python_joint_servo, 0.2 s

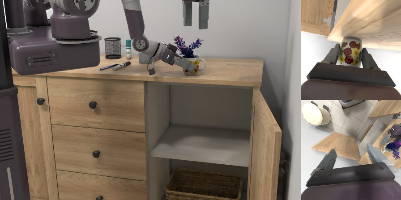R joints -9 22 18 85 0 55 15, 487 -122 1038, 0 0 -100, 10 99 0, 94. L joints -2 51 41 76 -21 -51 4, 616 104 840, 83 -32 -46, 36 93 1, 66. Torso joints 719. Camera -266 -1209 1191, 45 84 -30, 88 -48 -2
right.servo_j([-0.158, 0.387, 0.310, 1.485, -0.005, 0.957, 0.261])
right.gripper.move(0.094)
left.servo_j([-0.038, 0.887, 0.722, 1.326, -0.375, -0.898, 0.075])
left.gripper.move(0.066)
torso.move(0.719)

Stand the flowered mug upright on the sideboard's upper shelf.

left.servo_j([-0.038, 0.888, 0.722, 1.325, -0.376, -0.899, 0.076])
left.gripper.move(0.064)
